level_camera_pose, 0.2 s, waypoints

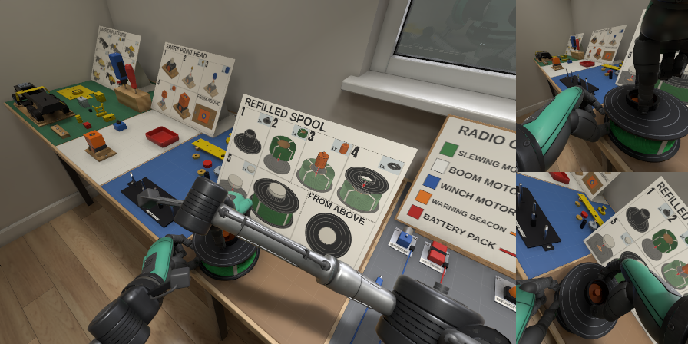R -65 447 343, 2 100 1, 20 -1 98, 50, tips 13 11 124, 24 76 125, 6 76 125, -11 43 56, -22 42 51. L -139 498 318, 44 75 50, 46 29 -84, 8, tips 14 -31 124, 15 -64 125, 6 -44 74, -10 -40 66, -22 -39 59. Base. Camera 519, 1 63 77, 100 -1 0
R484612336502600501520499598050t500500500i500500500m500500500r500500500l500500500 L465624329544575550546529416008t500500500i500500500m500500500r500500500l500500500 B500500500

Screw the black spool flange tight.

R483612336502600501521499598036t514533493i497488498m500488497 L465625329545575549546528416019t497512501i499500500r501500500l501500500
